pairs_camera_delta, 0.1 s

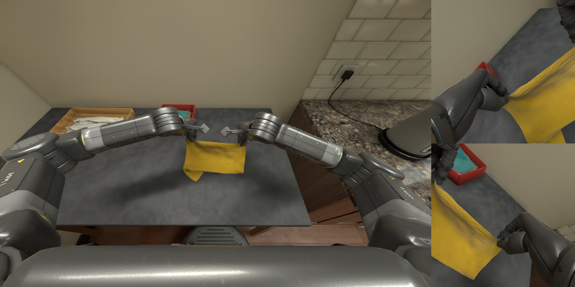R 108 -5 609, 0 61 79, -9 -79 60, 0, tips 15 38 125, 20 51 126, 5 51 126, -12 47 122, -28 49 109. L -99 -22 623, 0 60 80, -21 78 -59, 0, tips 14 -39 124, 22 -50 126, 5 -50 125, -12 -47 122, -28 -49 109. Base. Head 0 53. Camera 594, 0 -60 -80

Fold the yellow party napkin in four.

R: position x=-3 y=-28 z=-20 rotation rx=-0.1 ry=-0.6 rz=-0.8 thumb thumb_x=+5 thumb_y=+38 thumb_z=-20 index index_x=-1 index_y=-22 index_z=-10 middle middle_x=+0 middle_y=-10 middle_z=-6 ring ring_x=+0 ring_y=+0 ring_z=+0 little little_x=+0 little_y=+0 little_z=+0 | L: position x=-4 y=-23 z=-24 rotation rx=-0.1 ry=-0.6 rz=-0.8 grip=+1 thumb thumb_x=+5 thumb_y=-35 thumb_z=-18 index index_x=-3 index_y=+19 index_z=-9 middle middle_x=+0 middle_y=+10 middle_z=-5 ring ring_x=+0 ring_y=+0 ring_z=+0 little little_x=+0 little_y=-1 little_z=+0
